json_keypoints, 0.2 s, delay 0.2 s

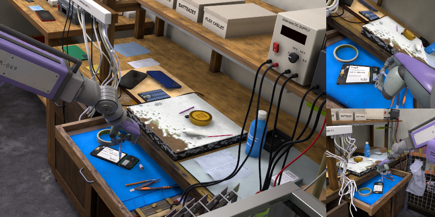R 449 337 87, -18 2 -98, 68 73 -11, 0, tips 18 39 103, 20 56 103, 7 33 70, -8 29 64, -17 31 56. Camera 773 -900 934, -14 87 -48, 97 21 10
{"arm": {"points": [471.4, 334.4, 205.4, 442.5, 330.0, 88.6, 456.0, 344.6, 86.4], "thumb": [18.3, 39.1, 103.0], "index": [19.6, 55.6, 103.2], "middle": [6.8, 32.6, 70.1], "ring": [-7.5, 29.2, 64.0], "little": [-16.9, 31.1, 56.4]}}

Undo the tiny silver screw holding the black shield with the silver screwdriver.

{"arm": {"points": [471.4, 341.8, 204.6, 445.5, 328.2, 87.8, 453.7, 346.3, 85.5], "thumb": [20.8, 57.9, 88.3], "index": [22.5, 40.7, 92.7], "middle": [6.8, 32.6, 70.0], "ring": [-7.8, 29.4, 62.8], "little": [-16.2, 31.2, 56.9]}}
